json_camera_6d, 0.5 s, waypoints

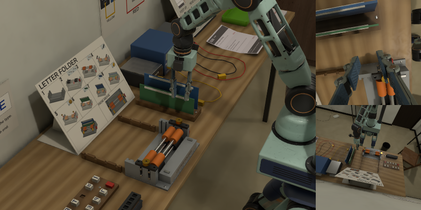R 86 -44 1768, -1 81 59, 93 22 -29, 38. Base. Camera 1150, 0 -81 -58
{"arm": {"position": [0.086, -0.044, 1.768], "rotation": [0.370, -0.543, 0.754, 0.929, 0.224, -0.295], "gripper": 0.038}, "base": [0.000, 0.000, 0.000]}

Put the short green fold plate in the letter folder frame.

{"arm": {"position": [0.090, -0.082, 1.803], "rotation": [-0.491, -0.517, 0.701, 0.871, -0.288, 0.398], "gripper": 0.038}, "base": [0.000, 0.000, 0.000]}
